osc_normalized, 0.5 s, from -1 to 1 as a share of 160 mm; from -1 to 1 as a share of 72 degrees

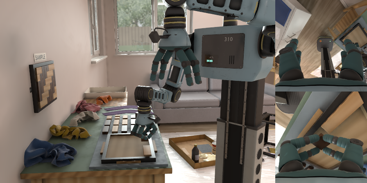R 371 -223 55, 0 0 -100, 100 5 0, 6, tips 19 -11 109, 19 11 109, -19 12 109, -19 -11 109. L 560 110 396, 0 0 -100, 0 -100 0, 112, tips 19 66 131, 19 -66 131, -19 -66 131, -19 66 131. Camera 1074 537 491, -65 -74 -20, -75 66 -2

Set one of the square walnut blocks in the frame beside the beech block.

[0.004, 0.020, -0.014, 0.007, -0.002, 0.010, 1.00, 0.000, 0.000, 0.000, 0.000, 0.000, 0.000, 0.000, 0.000, 0.000, 0.000, 0.000, 0.000, 0.000, 0.000, 0.000, 0.000, 0.000, 0.000, -1.00, 0.000, 0.000, 0.000, 0.000, 0.000, 0.000, 0.000, 0.000, 0.000, 0.000, 0.000, 0.000]
